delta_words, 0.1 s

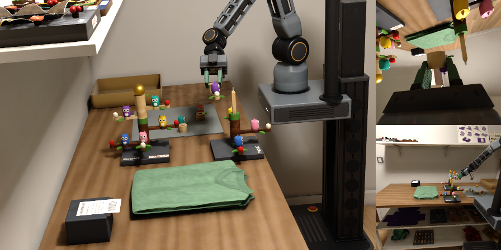R 50 535 1874, -10 65 -75, 99 1 -12, 34. Base. Camera 1594, -3 34 94, 100 8 0

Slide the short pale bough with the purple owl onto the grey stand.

R right 31 up 31 near 40 tipaway 0 close 9 B500500500
